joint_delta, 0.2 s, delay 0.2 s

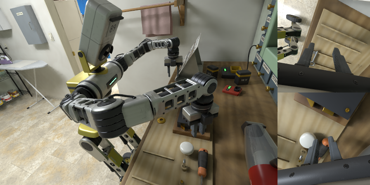R joints 109 28 -105 74 -72 89 100, 529 -156 100, 0 0 -100, 83 56 0, 23. L joints 110 70 -95 112 -78 100 -41, 384 314 111, 0 0 -100, 100 10 0, 45. Torso joints 379. Base. Camera 491 -573 539, -33 79 -52, 94 31 -14

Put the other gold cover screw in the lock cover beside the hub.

R489603533570460527026500 B500500500
